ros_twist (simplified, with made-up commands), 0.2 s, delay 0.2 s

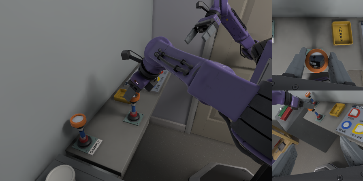R 352 -286 236, 47 73 -49, 61 -67 -42, 94. L 571 26 130, 47 -18 -87, -36 -93 0, 48. Base. Camera 436 521 518, 19 -78 -59, -97 -23 -1

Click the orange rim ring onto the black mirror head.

right_twist: {linear: {x: 0.000, y: 0.000, z: 0.000}, angular: {x: 0.00, y: 0.00, z: 0.00}}
right_gripper: {position: 0.094}
left_twist: {linear: {x: 0.000, y: 0.000, z: -0.002}, angular: {x: 0.00, y: 0.00, z: 0.00}}
left_gripper: {position: 0.038}
cmd_vel: {linear: {x: 0.000, y: 0.000}, angular: {z: 0.00}}
